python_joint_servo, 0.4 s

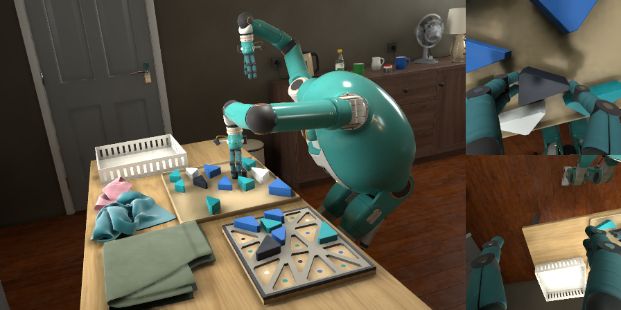R joints 83 131 -15 108 -44 115 119, 299 -400 1093, 0 0 -100, 0 100 0, 126, tips 0 -75 146, 12 74 147, -12 74 147. L joints 122 48 -81 109 -85 84 -19, 452 28 793, 0 0 -100, -28 -96 0, 75, tips 0 48 145, 12 -44 146, -12 -46 147. Torso joints 320. Base. Camera 658 1480 1361, -12 -94 -33, -98 16 -9
right.servo_j([1.457, 2.289, -0.254, 1.893, -0.774, 2.010, 2.082])
right.gripper.move(0.126)
right.move_thumb(0.000, -0.075, 0.146)
right.move_index(0.012, 0.074, 0.147)
right.move_middle(-0.012, 0.074, 0.147)
left.servo_j([2.131, 0.842, -1.420, 1.904, -1.480, 1.465, -0.330])
left.gripper.move(0.075)
left.move_thumb(0.000, 0.048, 0.145)
left.move_index(0.012, -0.044, 0.146)
left.move_middle(-0.012, -0.046, 0.147)
torso.move(0.320)
base.move(0.000, 0.000, 0.000)

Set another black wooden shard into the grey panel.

left.gripper.move(0.060)
left.move_thumb(0.000, 0.044, 0.145)
left.move_index(0.012, -0.038, 0.146)
left.move_middle(-0.012, -0.042, 0.147)
